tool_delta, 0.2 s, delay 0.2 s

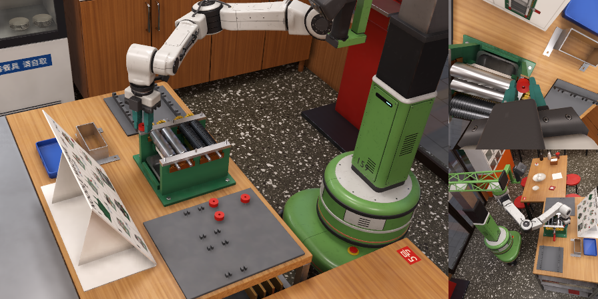R -180 982 1363, -1 100 0, -88 -1 48, 27. Base. Camera 1953, 4 61 79, 100 -6 0

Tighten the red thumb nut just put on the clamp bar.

R501499500501501610492 B500500500
